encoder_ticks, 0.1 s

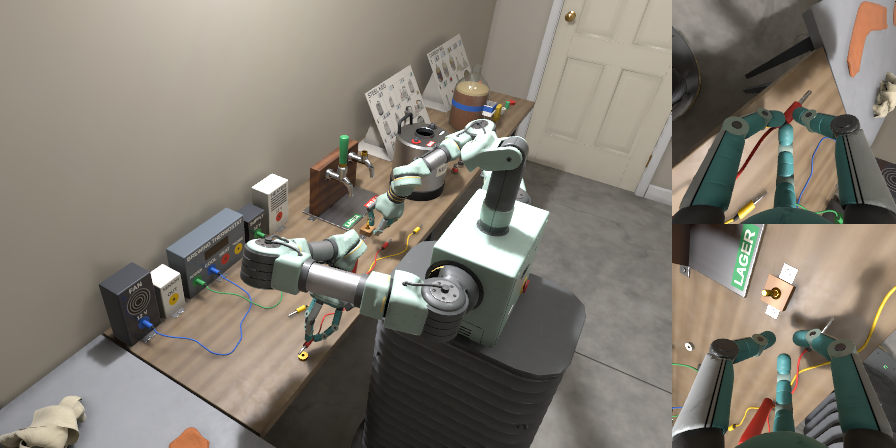R joints 97 65 -113 132 -144 84 56, 435 -306 75, 35 -3 -94, -93 10 -35, 24, tips 0 -20 147, 18 10 147, -18 10 147. L joints 94 20 -114 128 -141 138 146, 339 212 93, 0 64 -77, 0 77 64, 10, tips 0 20 146, 9 -3 144, -9 -2 144. Torso joints 286. Base. Camera -147 964 1105, 40 -70 -59, -85 -53 5
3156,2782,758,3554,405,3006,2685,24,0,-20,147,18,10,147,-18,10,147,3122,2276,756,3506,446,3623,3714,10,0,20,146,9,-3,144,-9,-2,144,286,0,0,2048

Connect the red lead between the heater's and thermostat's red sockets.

3138,2703,767,3569,318,3164,2954,24,0,-20,147,17,10,147,-19,10,147,3123,2276,757,3506,447,3623,3714,0,0,20,146,-2,-1,139,2,-1,139,284,0,0,2048
